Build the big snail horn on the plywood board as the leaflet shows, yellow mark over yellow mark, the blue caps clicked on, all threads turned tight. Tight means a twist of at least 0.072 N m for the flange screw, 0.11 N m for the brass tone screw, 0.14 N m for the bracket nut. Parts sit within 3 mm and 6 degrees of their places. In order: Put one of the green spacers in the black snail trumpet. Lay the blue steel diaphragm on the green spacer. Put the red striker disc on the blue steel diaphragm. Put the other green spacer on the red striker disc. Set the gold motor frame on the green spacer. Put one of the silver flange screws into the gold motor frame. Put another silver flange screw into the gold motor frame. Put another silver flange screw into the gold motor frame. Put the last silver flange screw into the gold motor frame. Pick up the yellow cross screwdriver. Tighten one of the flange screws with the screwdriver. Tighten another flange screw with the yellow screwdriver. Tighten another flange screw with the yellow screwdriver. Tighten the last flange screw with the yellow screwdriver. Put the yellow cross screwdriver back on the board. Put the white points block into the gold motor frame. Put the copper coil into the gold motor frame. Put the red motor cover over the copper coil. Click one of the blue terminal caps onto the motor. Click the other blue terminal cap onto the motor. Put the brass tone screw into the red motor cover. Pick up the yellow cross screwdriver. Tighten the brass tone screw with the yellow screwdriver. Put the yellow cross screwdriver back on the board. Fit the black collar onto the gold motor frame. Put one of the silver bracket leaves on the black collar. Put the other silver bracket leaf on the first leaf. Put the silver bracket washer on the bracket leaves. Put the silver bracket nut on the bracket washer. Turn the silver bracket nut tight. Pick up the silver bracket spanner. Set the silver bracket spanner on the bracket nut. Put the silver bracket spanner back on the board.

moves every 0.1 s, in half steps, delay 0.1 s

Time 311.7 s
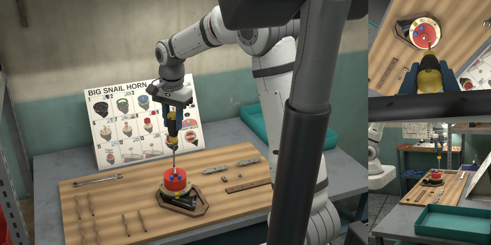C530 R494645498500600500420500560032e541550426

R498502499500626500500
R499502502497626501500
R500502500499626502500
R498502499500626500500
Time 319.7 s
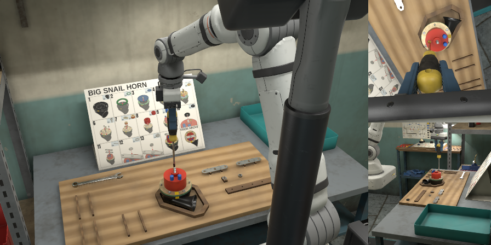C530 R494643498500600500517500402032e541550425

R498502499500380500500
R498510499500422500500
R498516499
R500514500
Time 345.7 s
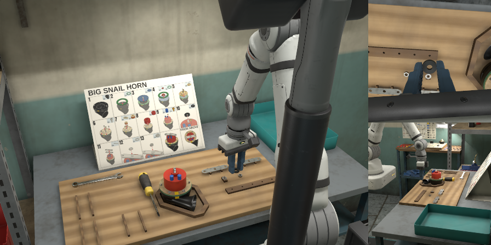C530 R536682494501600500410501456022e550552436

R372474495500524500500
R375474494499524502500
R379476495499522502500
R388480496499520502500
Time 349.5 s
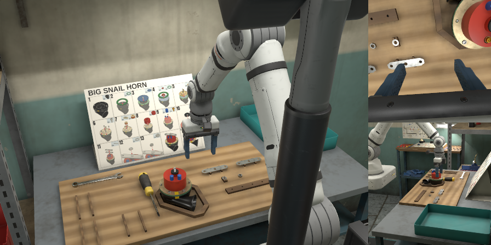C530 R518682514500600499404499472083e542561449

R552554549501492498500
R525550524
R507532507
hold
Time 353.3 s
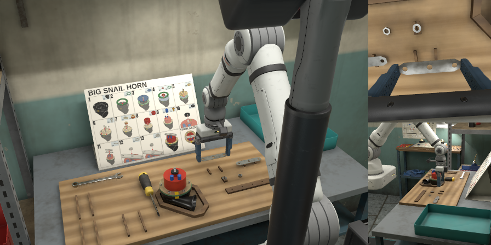C530 R526689522500600500405500468099e544566457

R419446423500514500500
R417448422499514502500
R419446420497514501500
R419450423497514501500
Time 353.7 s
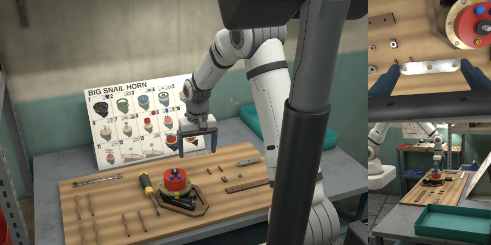C530 R511677508500600501403500477099e540558443

R426474430500512500500
R439502443499510502500
R464530467
R486542488
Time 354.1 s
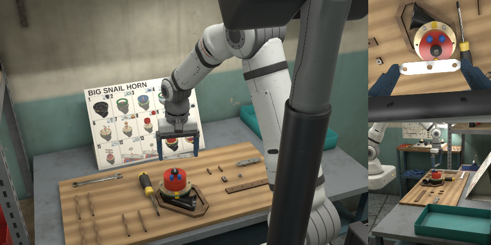C530 R496671493500600501401500485099e536554433

R498532499500500500500
hold
R501500498
hold
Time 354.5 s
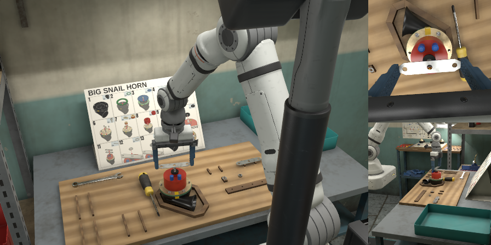C530 R494677492500600500401500486099e534556435

hold
R500506500497500501500
R500512500496502499500
R502516501496502499500
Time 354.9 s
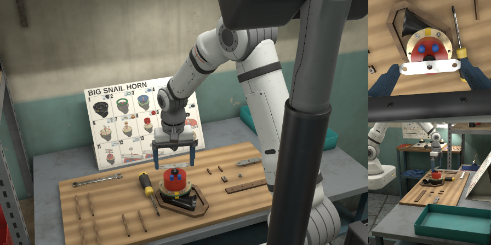C530 R494677492500600499401500486099e534556435

R502514501
R500514500
R500514500
R500510500
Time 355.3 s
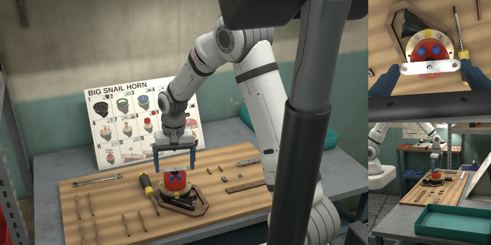C530 R494681492500600498401500487099e532557438

hold
hold
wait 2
R500500500500500500510
R500500500500500500506
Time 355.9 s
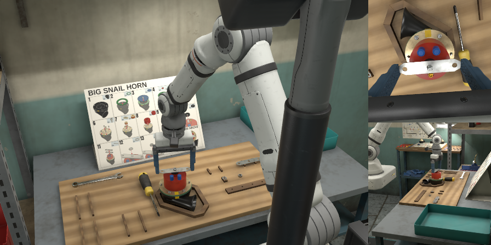C530 R495681492500600498401500487099e532558438

hold
hold
hold
hold
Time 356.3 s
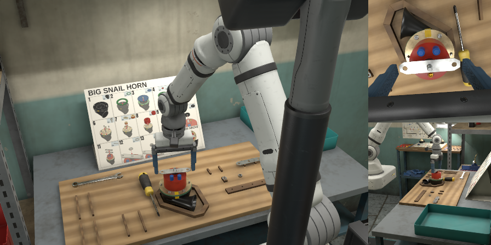C530 R495682492500600498401500487105e532558438

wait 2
R500492500
R500484500
R500464500
R508452505500498500506
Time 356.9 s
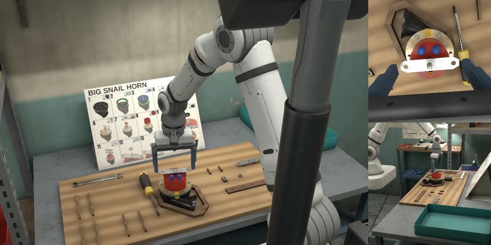C530 R495679492500600498401500487105e532557438

R540464526500496500500
R575488549500494500500
R599514565500492500500
R605528569500490500500
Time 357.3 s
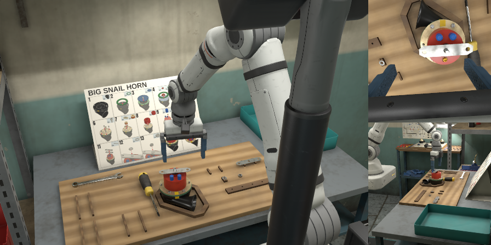C530 R504674499500600498401500484110e537555437

R607534570503490499500
R609534571503490499500
R607534573503492499500
R607536570503492499500
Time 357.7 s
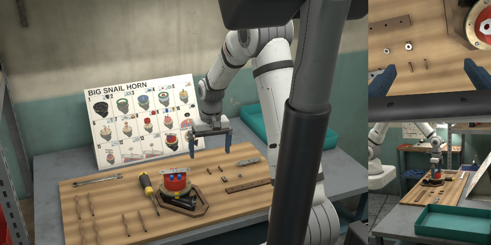C530 R526680513500600498403499477110e545559446

R606536572503490499500
R607534570501490498500
R605532569501490498500
R597532564503492499500
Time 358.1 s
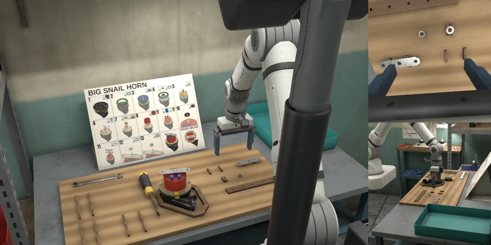C530 R548687527500600499404500471110e554565458

R572532547503494499500
R545530530503496499500
R520520513
R507508504500498500500
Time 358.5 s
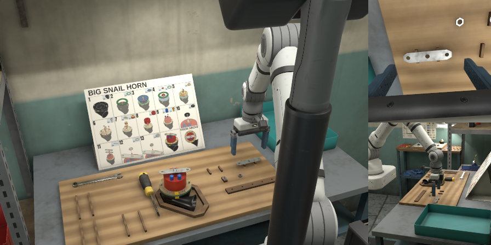C530 R561694536500600500406500467110e561573466

R500500500
hold
hold
hold
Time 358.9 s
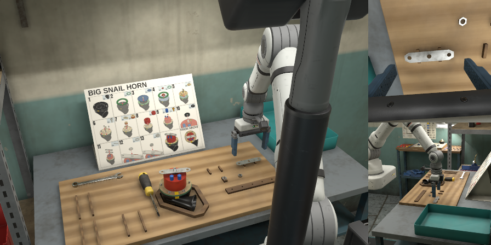C530 R561694536500600500406500466110e561573467

R500518500
R501536498
R503548499
R503544499
R501534498
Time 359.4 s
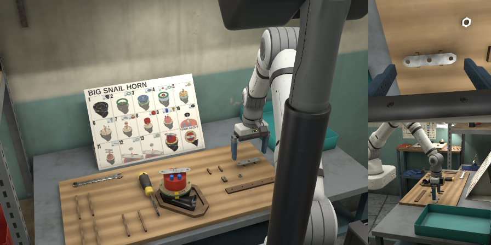C530 R561700536500600500406500466110e561576469

R501524498
R500512500
hold
hold
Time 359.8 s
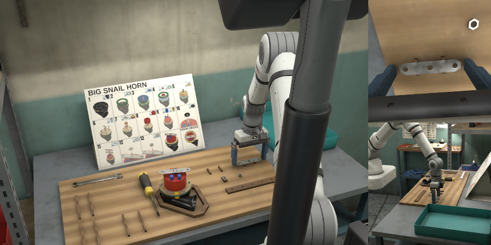C530 R561705536500600500406500466110e562579472

R500498500500500500496
hold
hold
R501500498500500500496
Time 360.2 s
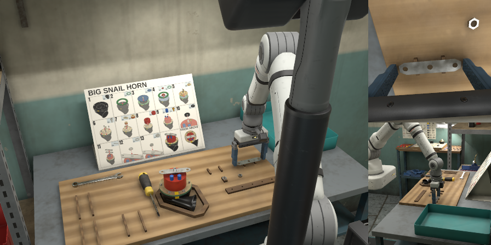C530 R561705536500600500406500466106e562579472

hold
R500500500500500500496
hold
R500500500500500500496
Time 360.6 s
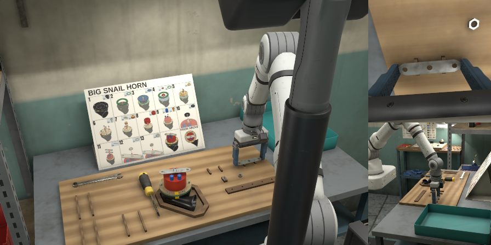C530 R561705536500600500406500466099e562579472

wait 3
R500500500500500500506
hold
hold
R500488500
R500474500
R500452500
R494434494
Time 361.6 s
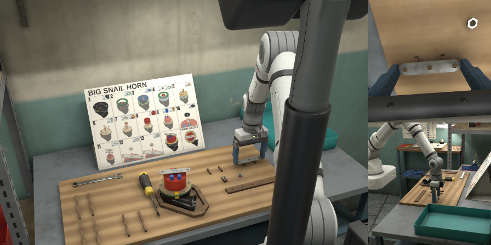C530 R561703536500600500406500466099e562578471

R467424478500504500500
R433426456500506500500
R405440437500508500500
R391454429500508500500
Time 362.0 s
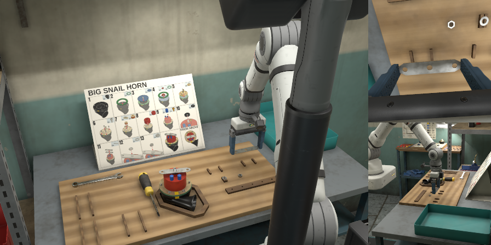C530 R555689532500600500405500468099e558569462

R388464426498510499500
R386466425497510501500
R385466424499510502500
R385466424499510502500
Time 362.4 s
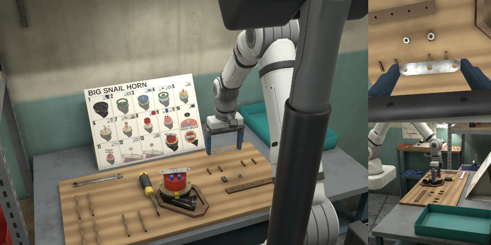C530 R533681517501600500403501475099e549560450

R385466424500510500500
R386466425500510500500
R388470426499510502500
R396480432499510502500
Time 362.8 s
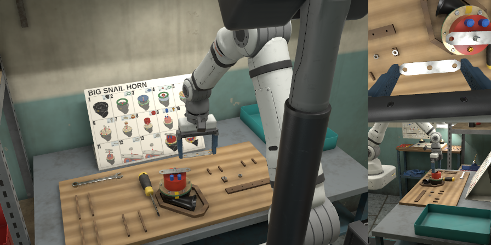C530 R510674502501600501402501481099e541555438

R427510454
R462534477
R489534495
R498514499499502502500
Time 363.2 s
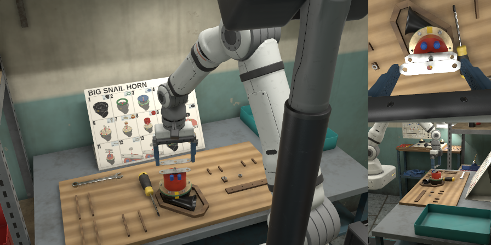C530 R495675492501600500401501486099e534555434

hold
hold
hold
R500506500497498501500
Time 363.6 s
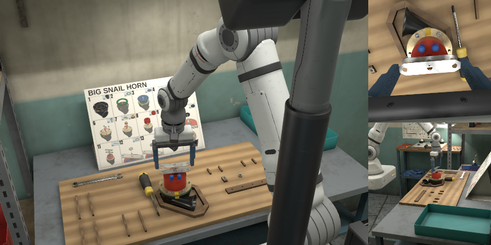C530 R494677492500600500401500487099e534556435

R500510500494498501500
R500514500
R500514500
R501514498
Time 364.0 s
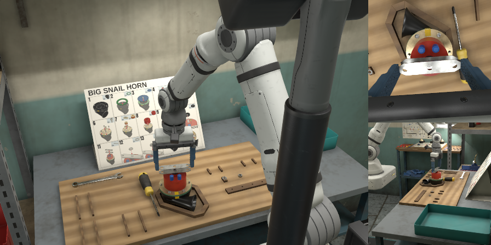C530 R494678492499600497401499486099e533557437

R500514500
hold
hold
hold
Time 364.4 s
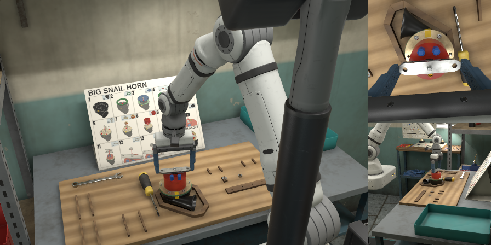C530 R494681492499600497401499486099e532558438

R500500500500500500510
R500500500500500500506
hold
hold
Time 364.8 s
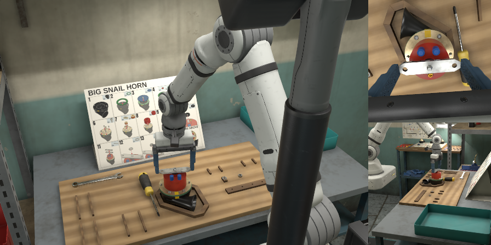C530 R494681492499600497401499486104e532558438

hold
hold
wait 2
R500492500
R500482500
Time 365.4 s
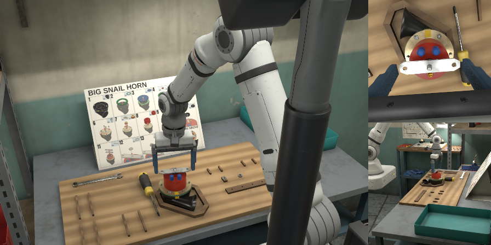C530 R494681492499600497401499486105e532558438

R503462502
R513452506500500500496
R548468522500496500500
R585498539501490498496
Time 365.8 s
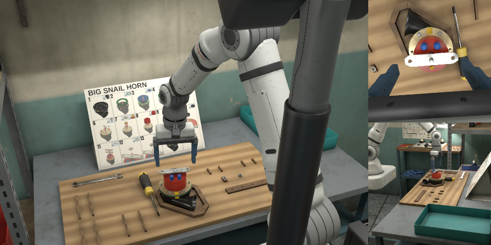C530 R496674493499600498401499486101e535555435

R609522553503488499500
R615532554503486499496
R616536553503486499500
R613542550503488499496
